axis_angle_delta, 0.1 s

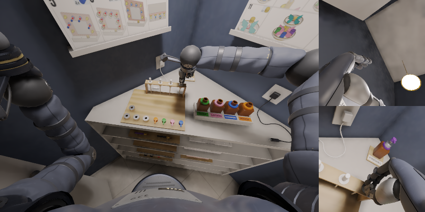R 604 -149 1001, 0 0 -100, 95 -32 0, 2, tips 15 38 124, 24 55 126, 6 54 125, -10 40 63, -21 39 57. L 344 219 1435, 32 -63 70, 20 -68 -71, 96, tips 15 12 123, 21 -106 124, 4 -106 125, -13 -107 122, -28 -104 102. Camera 125 -3 1392, 62 -3 -78, -4 -100 0

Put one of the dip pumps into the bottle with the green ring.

right position: 0.0 0.0 0.1; gripper: 0.0; thumb: 0.0 0.8 -0.2; index: -0.1 -0.4 -0.1; middle: 0.0 -0.4 -0.2; ring: 0.0 0.0 -0.2; little: 0.0 0.1 -0.1
left position: 0.0 0.0 0.0
